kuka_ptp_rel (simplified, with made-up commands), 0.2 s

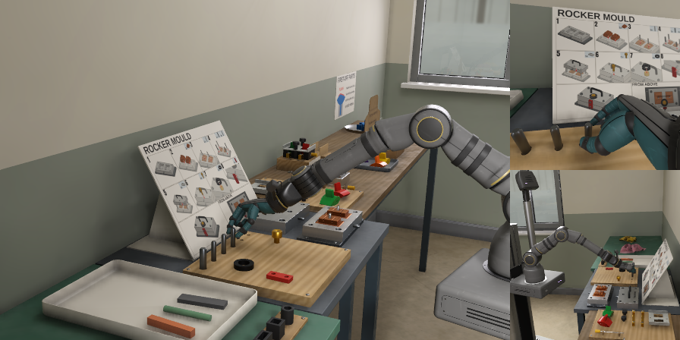R joints -20 48 1 78 79 5 -27, 652 276 36, 16 65 -74, 97 -25 0, 14, tips 13 21 105, 12 58 106, 6 37 62. Torso joints 493. Base. Camera -260 1368 557, 60 -76 -25, -78 -62 2

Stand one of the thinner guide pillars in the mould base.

GRIP(4.2)
SET_thumb({thumb_x -0.1, thumb_y 4.1, thumb_z 0.0})
SET_index({index_x 1.0, index_y -5.3, index_z 0.1})
